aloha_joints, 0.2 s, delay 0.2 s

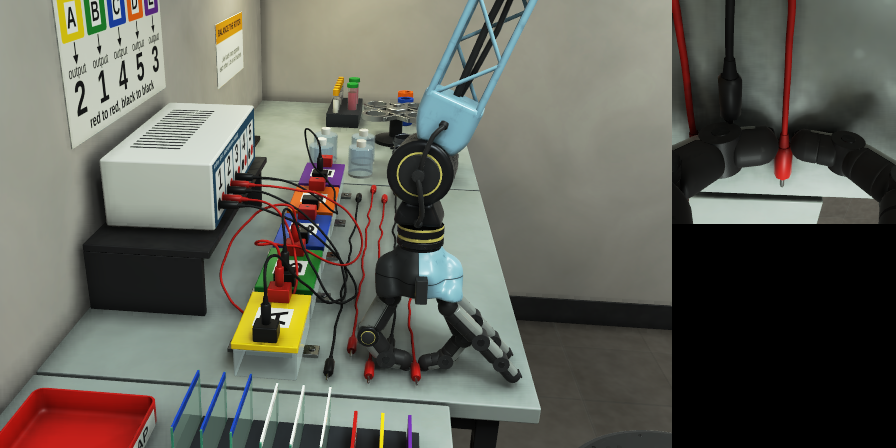R joints -56 52 -11 110 -140 -22 -11, 453 472 3, -6 8 -99, -92 -38 2, 8, tips 0 -16 157, 30 124 157, 0 15 159, -30 125 157. Torso joints 579. Base. Camera 214 1235 550, 39 -83 -39, -90 -44 2
[-0.985, 0.901, -0.191, 1.917, -2.439, -0.391, -0.185, 0.05, 0.000, -0.016, 0.157, 0.030, 0.124, 0.157, 0.000, 0.015, 0.159, -0.030, 0.125, 0.157, 0.579, 0.000, 0.000, 0.000]

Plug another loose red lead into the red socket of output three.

[-0.984, 0.905, -0.189, 1.915, -2.438, -0.390, -0.186, 0.00, 0.000, 0.000, 0.148, 0.030, 0.117, 0.163, 0.000, -0.012, 0.142, -0.030, 0.118, 0.163, 0.578, 0.000, 0.000, 0.000]
